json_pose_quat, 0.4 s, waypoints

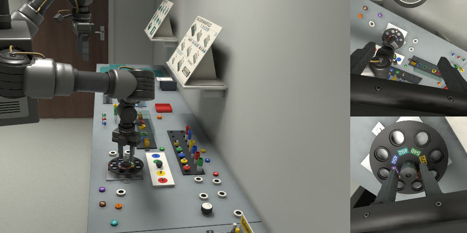R 468 -20 71, 1 1 -100, 73 -68 0, 39. L 313 53 503, 0 0 -100, 0 100 0, 110. Base. Camera 88 -1243 808, 40 83 -39, 91 -41 7
{"right": {"position": [0.468, -0.020, 0.071], "rotation": [0.002, -0.917, -0.398, -0.005], "gripper": 0.039}, "left": {"position": [0.313, 0.053, 0.503], "rotation": [0.000, 0.000, -1.000, 0.000], "gripper": 0.110}, "base": [0.000, 0.000, 0.000]}

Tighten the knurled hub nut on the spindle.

{"right": {"position": [0.468, -0.021, 0.071], "rotation": [-0.001, -0.917, -0.399, -0.004]}, "left": {"position": [0.312, 0.052, 0.503]}}
